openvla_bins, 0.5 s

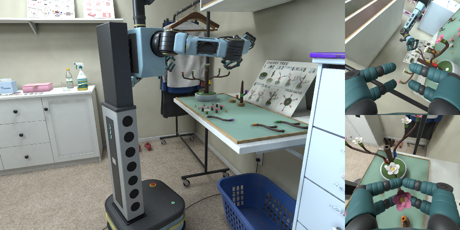R 342 -298 1366, -33 51 79, 87 -17 47, 0, tips 19 -7 108, 19 7 108, -19 12 109, -19 -12 110. L 17 -384 1533, 86 -6 -50, -4 98 -18, 20, tips 19 18 109, 19 -18 109, -19 -18 109, -19 19 109. Base. Camera 1168, -3 -96 -29

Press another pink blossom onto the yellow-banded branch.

127 133 128 128 127 130 0 128 128 128 128 128 128 128 128 128 128 128 128 128 128 128 128 128 128 47 128 128 128 128 128 128 128 128 128 128 128 128 128 128 128
